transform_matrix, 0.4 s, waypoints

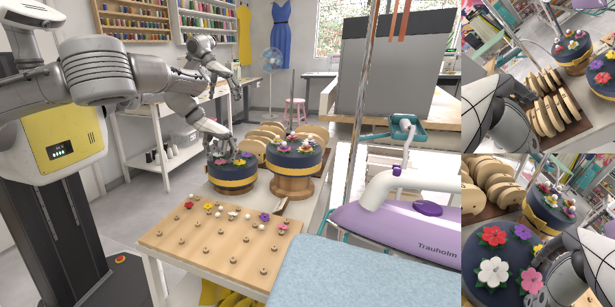R 506 213 122, 0 0 -100, 98 21 0, 44, tips 14 20 134, 26 80 136, 8 80 136, -11 46 61. L 402 502 270, 0 0 -100, -100 0 0, 104, tips 9 10 133, 25 -112 135, 6 -113 135, -11 -113 131. Base. Camera 831 -468 452, -36 85 -38, 93 37 -5
right matrix: -0.211 0.978 -0.004 0.506 0.978 0.211 -0.004 0.213 -0.003 -0.005 -1.000 0.122; gripper: 0.044; thumb: 0.014 0.020 0.134; index: 0.026 0.080 0.136; middle: 0.008 0.080 0.136; ring: -0.011 0.046 0.061
left matrix: 0.000 -1.000 -0.002 0.402 -1.000 0.000 -0.002 0.502 0.002 0.002 -1.000 0.270; gripper: 0.104; thumb: 0.009 0.010 0.133; index: 0.025 -0.112 0.135; middle: 0.006 -0.113 0.135; ring: -0.011 -0.113 0.131
base: 0.000 0.000 0.000

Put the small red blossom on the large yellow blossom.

right matrix: -0.211 0.978 -0.004 0.505 0.978 0.211 -0.004 0.213 -0.003 -0.005 -1.000 0.127; gripper: 0.048; thumb: 0.014 0.019 0.134; index: 0.026 0.083 0.136; middle: 0.007 0.083 0.136; ring: -0.011 0.044 0.071
left matrix: 0.000 -1.000 -0.001 0.402 -1.000 0.000 -0.001 0.502 0.001 0.001 -1.000 0.270
